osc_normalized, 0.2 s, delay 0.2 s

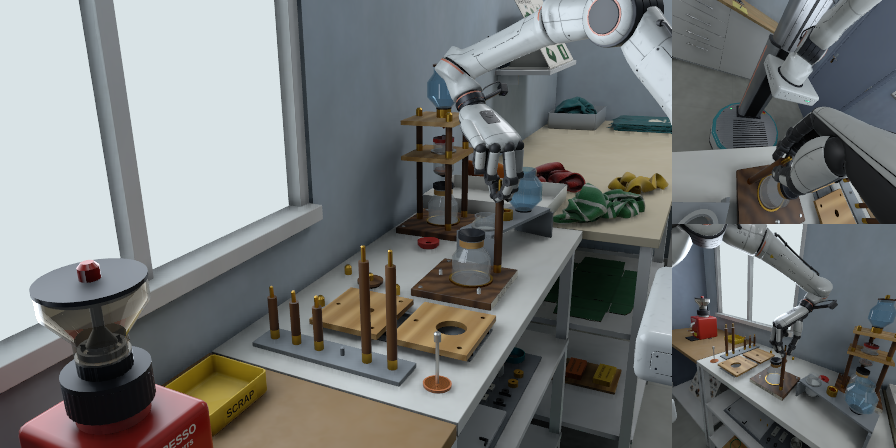R 518 -234 208, 0 -2 -100, -80 60 -1, 6, tips 21 52 176, 34 80 179, 9 79 178, -14 61 80, -31 59 72. Base. Camera 121 1099 593, 50 -81 -31, -86 -51 -5

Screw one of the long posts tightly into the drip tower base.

[0.003, -0.002, 0.000, 0.000, 0.002, -0.012, 1.00, 0.000, 0.000, 0.000, 0.000, 0.000, 0.000, 0.000, 0.000, 0.000, 0.000, 0.000, 0.000, 0.000, 0.000, 0.000, 0.000, 0.000, 0.000]
